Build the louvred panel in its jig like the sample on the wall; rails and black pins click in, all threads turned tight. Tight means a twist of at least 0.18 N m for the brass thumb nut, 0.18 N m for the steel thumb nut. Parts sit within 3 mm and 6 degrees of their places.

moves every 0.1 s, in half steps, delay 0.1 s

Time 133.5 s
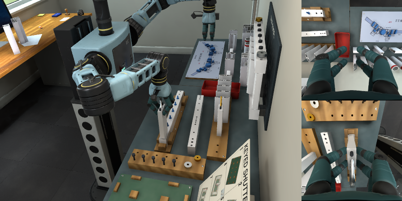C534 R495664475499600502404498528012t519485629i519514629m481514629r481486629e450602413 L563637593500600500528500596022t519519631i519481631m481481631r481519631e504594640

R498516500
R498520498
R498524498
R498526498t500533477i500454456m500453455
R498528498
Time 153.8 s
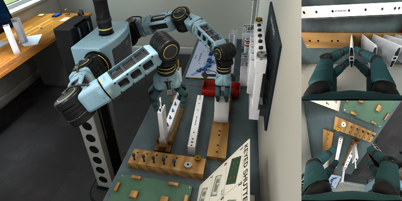C534 R502630438499599517400500492069t519457631i519543631m481543631r481457631e435606409 L562672501500600500528500596003t519509630i519490631m481490630r481509630e526601567

L498442504
L498450504
L498468504
hold
L498494502
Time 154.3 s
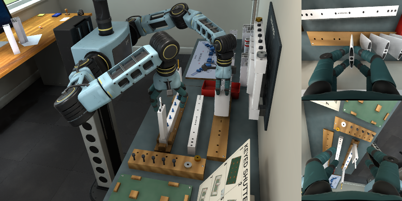C534 R502630438499599517400501493069t519457631i519543631m481543631r481457631e435606409 L562663500500600500528500596003t519509630i519490631m481490630r481509630e525597567

hold
hold
L474492496
L446484489
L412472479e486458506
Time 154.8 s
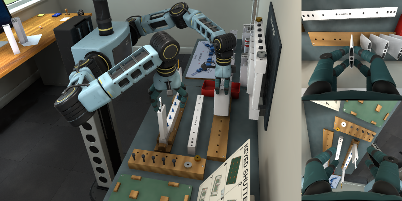C534 R502630438499599517400500492069t519457631i519543631m481543631r481457631e435606409 L561662500500600500528500596003t519509630i519490631m481490630r481509630e525597567

L386464472
L370460468
L362458468
L360456468
L360458470
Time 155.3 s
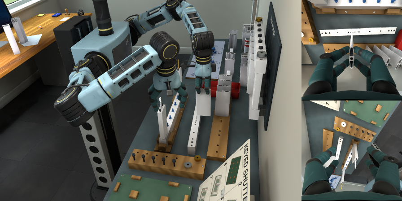C534 R502630438499599517400500492069t519457631i519543631m481543631r481457631e435606409 L538655494501600500528500596003t519509630i519490631m481490630r481509630e521587568

L356464480
L356472496
L360482512e456440497
L374494524e436424497
L408514525e436434491
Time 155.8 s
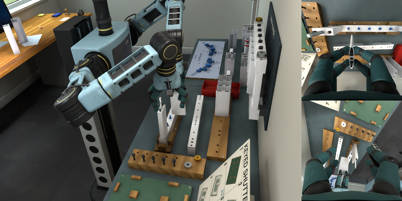C534 R502630438499599517400500492069t519457631i519543631m481543631r481457631e435606409 L510649491501600500528500596003t519509630i519490631m481490630r481509630e515578566

L442534519e452458485
L472546510e474484482
L490548506e488498480
L496534504
hold
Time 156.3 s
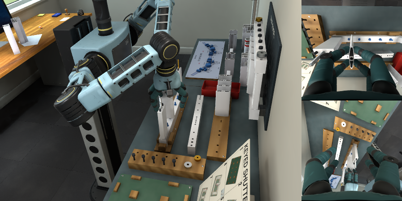C534 R502630438499599517400500492069t519457631i519543631m481543631r481457631e435606409 L500657494500600500528500596003t519509630i519490631m481490630r481509630e506569564

hold
L498500502
hold
L500500502
hold
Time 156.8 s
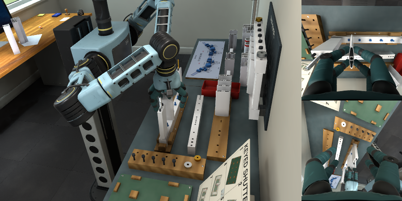C534 R502630438499599517400501493069t519457631i519543631m481543631r481457631e435605409 L500658494500600500528500596003t519509630i519490631m481490630r481509630e505569563

hold
L496498498
L494500494
L494500490
L494500488
L494500488498502498500
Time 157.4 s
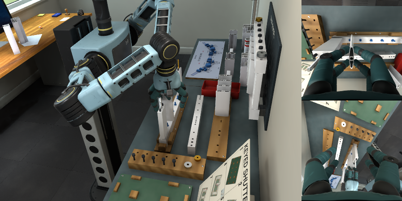C534 R502630438499599517400501492069t519457631i519543631m481543631r481457631e435605409 L500658493500600500528500596003t519509630i519490631m481490630r481509630e505569562

L494502490
L496506494
L498510498500500500500
L498512500
L498512502
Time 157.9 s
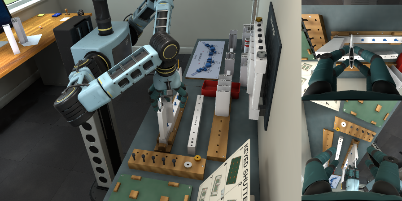C534 R502630438499599517400501492069t519457631i519543631m481543631r481457631e435605409 L499660490501600500529500596003t519509630i519490631m481490630r481509630e505570559

L498514502
L498514504
L498514504
L498512502e496502492
L500512502e494502492
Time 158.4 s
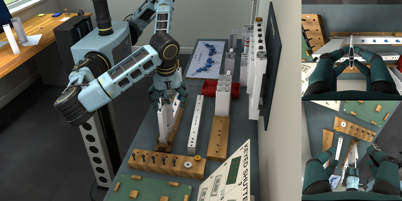C534 R502630438499599517400501492069t519457631i519543631m481543631r481457631e435605409 L499663491501600500529500596003t519509630i519490631m481490630r481509630e505571558

L500512502
hold
hold
L498498502
hold
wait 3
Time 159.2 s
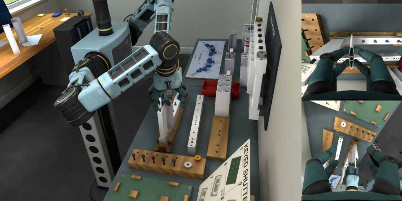C534 R502630438499599517400500492069t519457631i519543631m481543631r481457631e435606409 L499664490501600500529500596003t519509630i519490631m481490630r481509630e504571557

hold
L498498504t500490495i500518491m500517491r500483491
Lt500497499i500505498m500505498r500495498
Lt500501500i500499500m500499500r500501500
L498494502t500503500i500496500m500497500r500503500
L498472502t500505500i500495500m500495500r500505500
L500446502t500508500i500493500m500492500r500508500
L502416504m500494500
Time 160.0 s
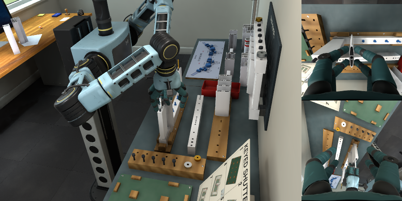C534 R502630438499599517400500492069t519457631i519543631m481543631r481457631e435606409 L499662490501600500529500596012t519514630i519485631m481486631r481514631e504571558

L508404506t500504500r500504500e478464530
L538424517i500499500e490474532
L574456529
L605492539
L625516546
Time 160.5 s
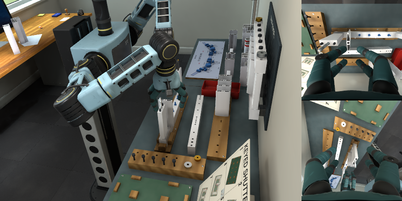C534 R502630438499599517400501492069t519457631i519543631m481543631r481457631e435606409 L506648493501600500529500596022t519519631i519481631m481481631r481519631e502566564

L633528548
L633532548
L633532548e556548529
L633534548500498498500e552552525
L633534550e548552521
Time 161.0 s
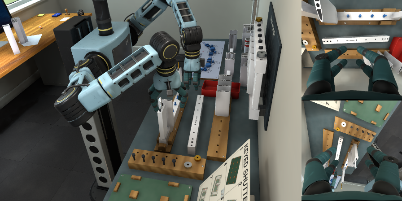C534 R502630438499599517400501493069t519457631i519543631m481543631r481457631e435606409 L533653501500600500529500596022t519519631i519481631m481481631r481519631e512572571

L633536550
L631534548
L623540546e544572509
L598550535500500498500e542578507
L568564527
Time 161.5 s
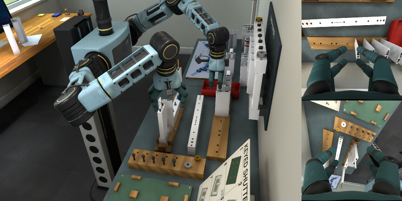C534 R502630438499599517400501493069t519457631i519543631m481543631r481457631e435606409 L559660510500600500528500596022t519519631i519481631m481481631r481519631e521583575

L536570517
L516564508
L504544504
L500524502
hold
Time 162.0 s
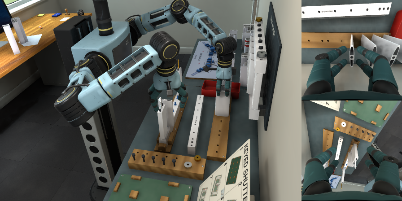C534 R502630438499599517400501493069t519457631i519543631m481543631r481457631e435606409 L566672512500600500528500596022t519519631i519481631m481481631r481519631e526594575

hold
hold
hold
Lt500496500i500505500m500504500r500496500
hold
Li500505500m500504500r500496500
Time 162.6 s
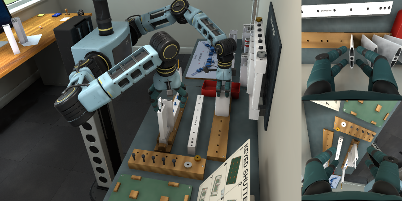C534 R502630438499599517400501492069t519457631i519543631m481543631r481457631e435606409 L566673512500600500528500596018t519517631i519483631m481483631r481517631e526594574

Lt500496500i500505500m500504500r500496500
Li500505500m500504500r500496500
Lt500496500i500505500m500504500r500496500
Lt500496500i500505500m500504500r500496500
Lt500501500i500501500m500504500r500496500
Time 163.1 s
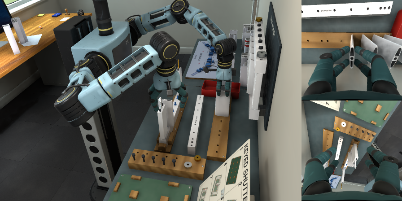C534 R502630438499599517400501492069t519457631i519543631m481543631r481457631e435606409 L566673512500600500528500596007t519513631i519489631m481488631r481512631e526594574

Lt500498499i500505498m500503499r500496499
Lt500492496i500515493m500513494r500487494
Lt500485493i500523487m500521488r500479488
Lt500484492i500524486m500524487r500476486
L498488502r500477487
L498468502t500485493m500522488
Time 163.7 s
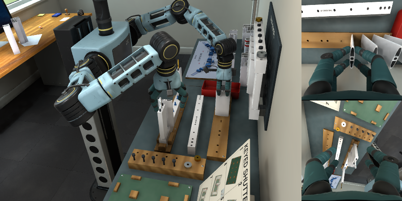C534 R502630438499599517400500492069t519457631i519543631m481543631r481457631e435606409 L566673512500600500528500596003t519511630i519491631m481490630r481510630e526594574

L498450504
L498440504
L498450504
L498468502
L498484502
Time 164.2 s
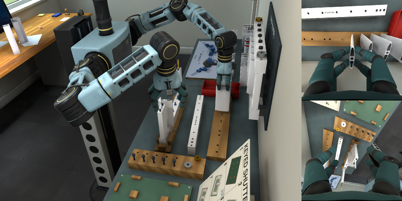C534 R502630438499599517400501492069t519457631i519543631m481543631r481457631e435606409 L566665512500600500528500596003t519511630i519491631m481490630r481510630e525591576

hold
hold
hold
L474494496
L448490487500498500500
L414484475
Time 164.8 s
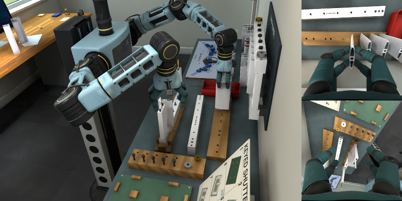C534 R502630438499599517400500492069t519457631i519543631m481543631r481457631e435606409 L565663512500600500528500596003t519511630i519491631m481490630r481510630e525590576

L390480468
L374478464500498500500
L367478460500496500500
L363478460
L363478462498496500500
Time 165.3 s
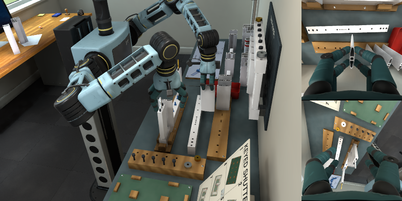C534 R502630438499599517400500492069t519457631i519543631m481543631r481457631e435606409 L545659506501600500527500596003t519511630i519491631m481490630r481510630e520581575

L358480472
L358484486
L362490506500498502500e460456491
L372496518e448446493
L400506525e446450491
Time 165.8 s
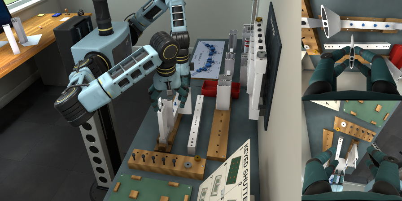C534 R502630438499599517400500492069t519457631i519543631m481543631r481457631e435606409 L517656500502600499525500597003t519511630i519491631m481490630r481510630e513572572

L430516521e452460487
L460516513
hold
hold
hold
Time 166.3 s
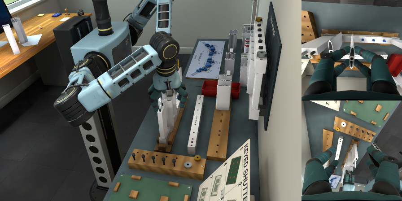C534 R502630438499599517400500492069t519457631i519543631m481543631r481457631e435606409 L503658503501600500524500597003t519511630i519491631m481490630r481510630e505565570

hold
hold
L498500502
L498504502
L496508504
L496512504
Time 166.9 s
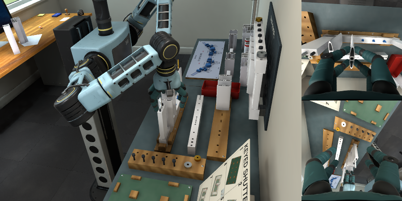C534 R502630438499599517400501492069t519457631i519543631m481543631r481457631e435606409 L503658503501600500524500597003t519511630i519491631m481490630r481510630e505565570

L498512504
L498512502
L500512502
L498512502e496500490
L498512502
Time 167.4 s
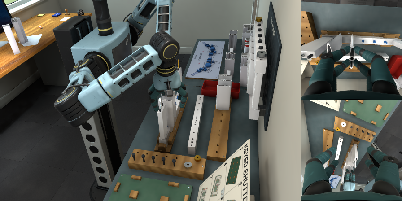C534 R502630438499599517400501492069t519457631i519543631m481543631r481457631e435606409 L503661504501600500524500597003t519511630i519491631m481490630r481510630e505565569

L498512502t500486494i500523487m500523487r500477487
L498512502
L500512504
L500510504
hold
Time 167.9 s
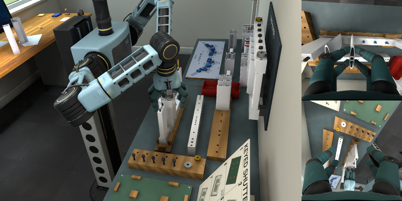C534 R502630438499599517400501493069t519457631i519543631m481543631r481457631e435606409 L503664503501600500524500597003t519511630i519492631m481490630r481510630e504566567

L498498502
hold
hold
hold
hold
hold
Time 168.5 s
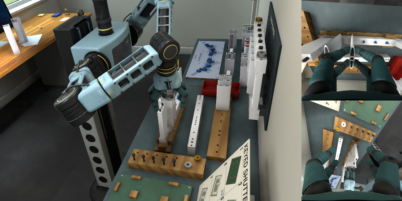C534 R502630438499599517400500492069t519457631i519543631m481543631r481457631e435606409 L503664503501600500524500597003t519511630i519492631m481490630r481510630e504566567

Lt500488495i500519490m500519490r500481490e494496496
Lt500496499i500507497m500507497r500492497
Lt500501500i500499500m500499500r500501500e484490494
L498494504t500503500i500497500m500497500r500503500
L500474504t500505500i500496500m500496500r500505500
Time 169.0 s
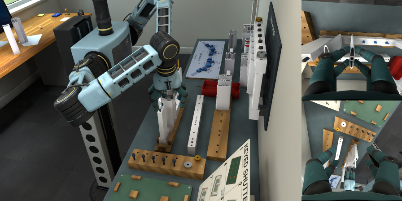C534 R502630438499599517400501492069t519457631i519543631m481543631r481457631e435605409 L503664503501600500524500597005t519512630i519490631m481489630r481511631e503565567

L506452506t500507500i500491500m500493500r500507500
L538450515500502500500t500505500i500492500
L574462527
L605484537t500500501i500498500
L623498542500502500500
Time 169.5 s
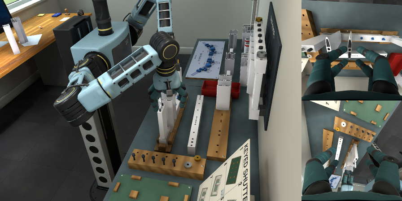C534 R502630438499599517400501492069t519457631i519543631m481543631r481457631e435606409 L507657505501600500525500597021t519519630i519482631m481482631r481518631e503563572

L631508546
L633512546e554542535
L635514548500502498500e552546531
L635514548
L635514548500502498500e548556525
